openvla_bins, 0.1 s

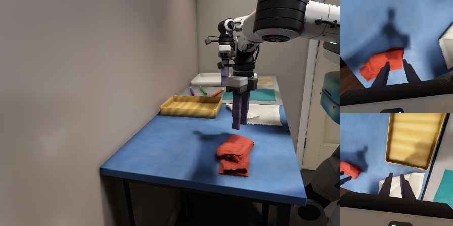R 254 -135 1120, -1 99 11, 34 -9 94, 26. L 241 35 833, 2 95 30, 65 -25 72, 46. Base. Camera 416, -7 -94 -34

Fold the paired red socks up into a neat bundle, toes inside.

128 128 128 128 128 128 52 130 128 132 126 129 131 91 128 128 128
